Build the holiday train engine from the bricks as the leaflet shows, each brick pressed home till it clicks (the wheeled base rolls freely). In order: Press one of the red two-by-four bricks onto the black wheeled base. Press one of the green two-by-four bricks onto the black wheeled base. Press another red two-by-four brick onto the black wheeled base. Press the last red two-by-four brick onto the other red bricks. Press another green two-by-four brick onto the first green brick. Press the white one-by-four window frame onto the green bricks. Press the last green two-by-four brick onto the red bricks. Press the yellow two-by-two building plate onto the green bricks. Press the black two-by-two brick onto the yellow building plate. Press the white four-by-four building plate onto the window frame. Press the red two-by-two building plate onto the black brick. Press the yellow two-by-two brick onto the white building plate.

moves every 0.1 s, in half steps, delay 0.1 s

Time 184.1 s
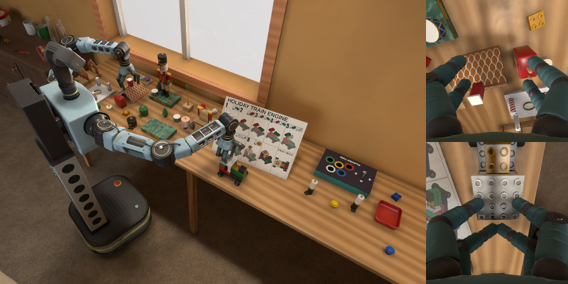C546 R521762476500600499443499418035t519476630i519527631m481506625r481495625e454720442 L383752606500600500425500434078t518547631i519453631m481453631r481546631e308702622

Rm500488493r500512493
R496500499
Rt500522492i500465485m500489494r500511494
hold
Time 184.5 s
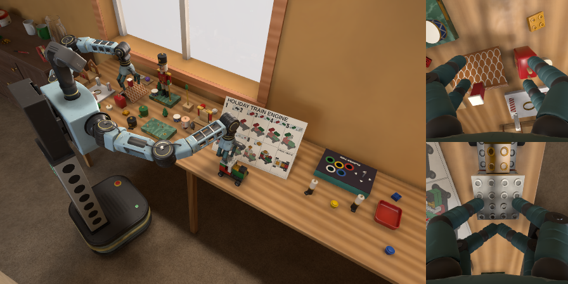C546 R521762476499600499443499418035t519476630i519527631m481506625r481495625e454720442 L383752606500600500425500434078t518547631i519453631m481453631r481546631e308702622

hold
hold
R497498498t500519494i500469488m500492496r500507496 L502500538500484500500t500489500i500512500m500511500r500489500
Rt500507498i500484495m500507502r500493502 L505500581500470500500
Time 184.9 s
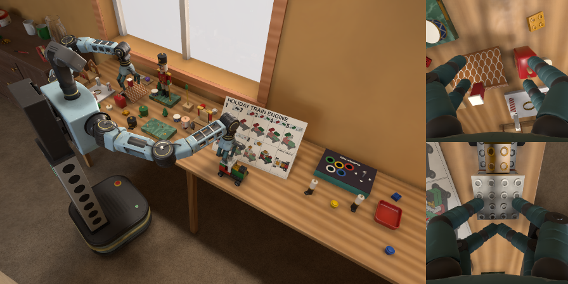C546 R521762476499600499443499418035t519476630i519527631m481506625r481495625e454720442 L383752606500600500425500434078t518547631i519453631m481453631r481546631e308702622

R498496499t500493501i500502500m500524506r500476506 L516500623500454500500t500489500i500512500m500511500r500489500
R497492500t500488501i500510500m500530506r500470506 L525500645500444500500t500488500i500512500m500511500r500489500
R496478502t500487501i500512500r500475504 L545498652501438498500t500488500i500512500m500512500r500488500
R491466508i500510500m500514501 L565500647503436500500t500496499i500507499m500507499r500493499
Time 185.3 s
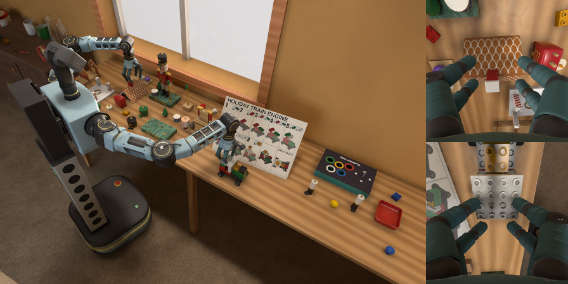C546 R521762476499600499443499418046t519468631i519530631m481527631r481473631e454720442 L386752625500600499444499417048t518532631i519467631m481467632r481533631e309703622

R472462534t500497500i500504500 L592502628503436500500t500485495i500524493m500524493r500476493e625494485
R451470563501500498500t500501500 L612506607503438500500t500495499i500507499m500508499r500493499
R429488589 L608520579504444498500t500486496i500519494m500520494r500481494
R420508602 L591532555504452498500t500505503i500492503m500492503r500508503
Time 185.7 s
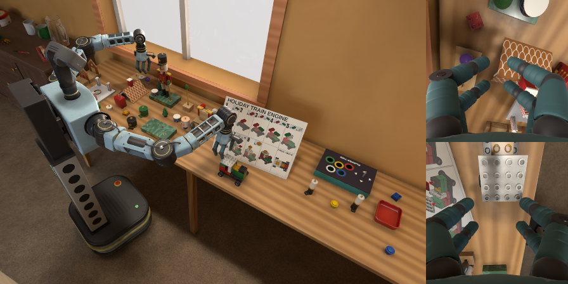C546 R516756482500600499443499418057t519463631i519536631m481536631r481464631e454719441 L401753645499600498476498403021t518520629i519483628m481483629r481517629e326703620

R419518600 L556530531504468498500t500506502m500491502
R430520585 L528518516m500488503
R451514556502500501500
L502502501
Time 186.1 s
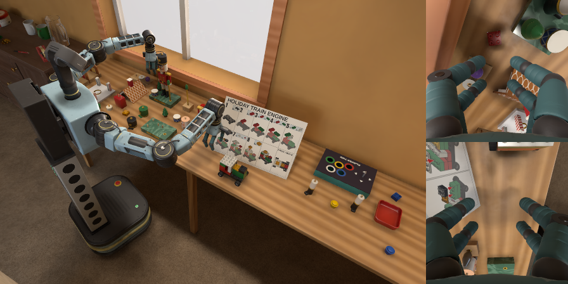C546 R505759497500600499443499418056t519464631i519536631m481536631r481464631e454720442 L410757651500600499493499400032t518525631i519477631m481476631r481524631e343706615

R489502512
hold
hold
hold
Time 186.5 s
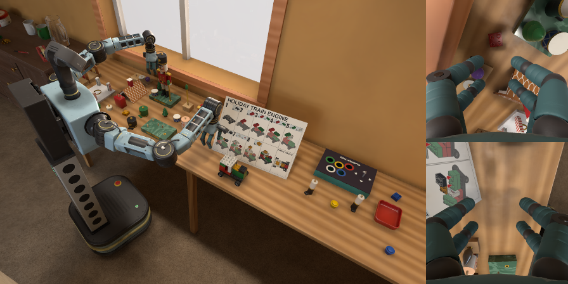C546 R503760500500600500443500418056t519464631i519536631m481536631r481464631e454721442 L411757651500600500493500400033t518525631i519476631m481475631r481525631e343706614

hold
hold
L496498499
L494498498
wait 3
